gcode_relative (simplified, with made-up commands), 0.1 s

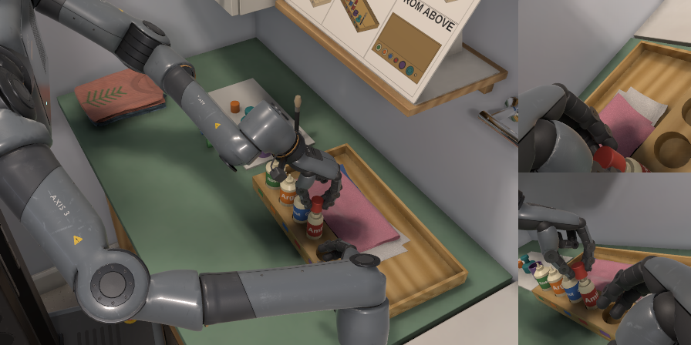R 527 -326 142, -42 67 -61, 85 52 0, 53, tips 17 12 124, 27 81 125, 6 81 125, -13 40 67. L 586 -176 135, -2 -2 -100, -100 8 2, 15, tips 17 -28 123, 25 -61 125, 6 -60 125, -14 -43 56. Camera 261 -930 991, 19 70 -69, 96 -27 -1

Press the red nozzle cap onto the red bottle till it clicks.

T1 G91 G1 X0.0 Y0.0 Z0.0 A0.0 B0.0 C0.0 S52.6
T2 G91 G1 X-0.1 Y0.9 Z-2.3 A0.0 B0.0 C0.0 S0.5
